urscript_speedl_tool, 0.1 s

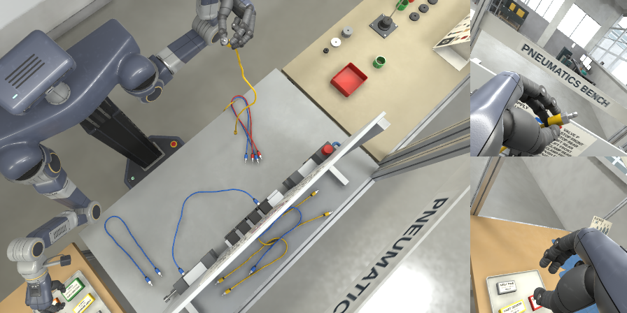R -577 1022 -232, 3 96 -28, 3 -28 -96, 27, tips 15 26 125, 24 68 126, 6 68 125, -10 40 66, -22 39 60. L -13 573 418, -28 23 -93, -94 14 32, 8, tips 14 -36 124, 25 -59 126, 5 -58 125, -10 -43 56, -22 -42 50. Base. Camera 2173, 0 97 24, 100 0 0

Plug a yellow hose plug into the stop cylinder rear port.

speedl(in_tool([0.000, 0.000, 0.000, 0.00, 0.00, 0.00]), a=5) # right
rq_move(184) # right
set_thumb([0.000, 0.000, 0.000]) # right
set_index([0.000, 0.000, 0.000]) # right
set_middle([0.000, 0.000, 0.000]) # right
set_ring([0.000, 0.000, 0.000]) # right
set_little([0.000, 0.000, 0.000]) # right
speedl(in_tool([0.000, 0.000, 0.000, 0.00, 0.00, 0.00]), a=5) # left
rq_move(255) # left
set_thumb([0.000, 0.000, 0.000]) # left
set_index([0.000, 0.000, 0.000]) # left
set_middle([0.000, 0.000, 0.000]) # left
set_ring([0.000, 0.000, 0.000]) # left
set_little([0.000, 0.000, 0.000]) # left
set_base([0.000, 0.000, 0.00])
